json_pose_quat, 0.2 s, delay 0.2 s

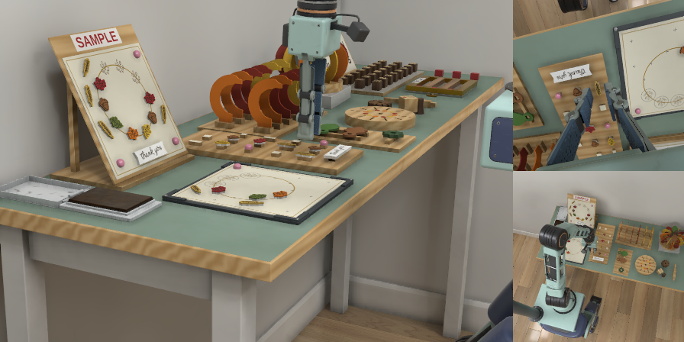R 427 -58 76, 4 -3 -100, -6 100 -3, 25. Base. Camera -104 1221 401, 42 -86 -28, -90 -45 2
{"arm": {"position": [0.427, -0.058, 0.076], "rotation": [0.019, -0.030, 0.999, -0.014], "gripper": 0.025}, "base": [0.000, 0.000, 0.000]}

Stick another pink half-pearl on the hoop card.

{"arm": {"position": [0.437, -0.140, 0.065], "rotation": [0.004, -0.006, 1.000, -0.002]}}
